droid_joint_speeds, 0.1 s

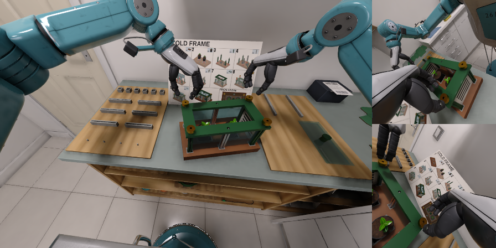R joints 89 41 -50 99 69 -88 20, 590 -189 1017, 0 0 -100, 88 47 0, 33, tips 15 23 125, 24 71 125, 6 71 125. L joints 116 27 -90 79 127 -72 -47, 535 46 1015, 0 0 -100, 13 99 0, 33, tips 15 -23 125, 24 -71 125, 6 -70 125. Torso joints 206. Base. Head 6 49. Camera 190 8 1256, 66 7 -75, 10 -100 0

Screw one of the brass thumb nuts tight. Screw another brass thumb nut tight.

[-0.09, 0.03, 0.13, -0.17, 0.35, 0.18, -0.73, 0.66, 0.000, 0.000, 0.000, 0.000, 0.000, 0.000, 0.000, 0.000, 0.000, 0.10, 0.10, -0.12, 0.28, -0.24, 0.32, 0.68, 0.65, 0.000, 0.000, 0.000, 0.000, 0.000, 0.000, 0.000, 0.000, 0.000, -0.001, 0.000, 0.000, 0.00, 0.00, 0.00]
